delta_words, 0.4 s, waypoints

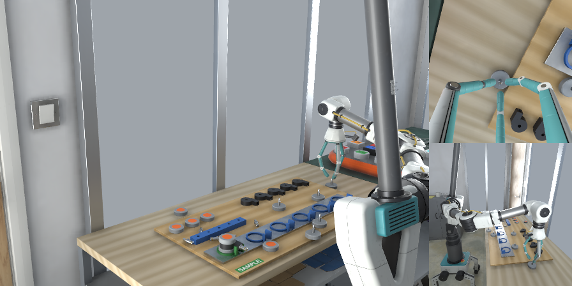R 492 684 1910, 0 100 0, -80 0 -59, 23, tips 0 -18 199, 16 9 200, -15 9 200. Base. Camera 742, 0 28 96, 100 -1 0

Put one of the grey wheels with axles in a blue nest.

R down 26 tipaway 0 close 13t500507500i494496500m506496500 B500500500
